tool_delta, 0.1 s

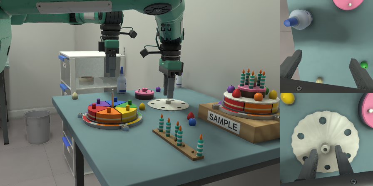R 107 218 915, 0 100 0, -21 0 98, 33. L -108 158 998, 0 100 0, 25 0 -97, 91. Camera 260, 1 23 97, 100 -3 0

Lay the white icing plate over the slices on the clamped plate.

R500499501500500500500 L500501500500500500500
